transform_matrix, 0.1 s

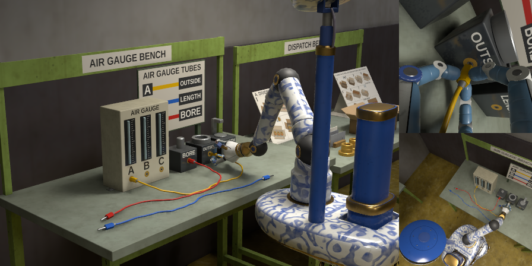R 666 -182 905, 94 1 -33, 18 -86 48, 15, tips 0 -17 133, 12 7 133, -14 8 134. Base. Camera -986 1685 1671, 66 -71 -26, -73 -68 0
matrix: 0.278 0.176 0.944 0.666 0.514 -0.858 0.008 -0.182 0.811 0.483 -0.329 0.905; gripper: 0.015; thumb: 0.000 -0.017 0.133; index: 0.012 0.007 0.133; middle: -0.014 0.008 0.134
base: 0.000 0.000 0.000

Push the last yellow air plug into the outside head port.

matrix: 0.279 0.176 0.944 0.667 0.514 -0.858 0.008 -0.182 0.811 0.483 -0.330 0.904; gripper: 0.000; thumb: 0.000 -0.005 0.125; index: -0.002 -0.001 0.121; middle: 0.002 -0.002 0.121
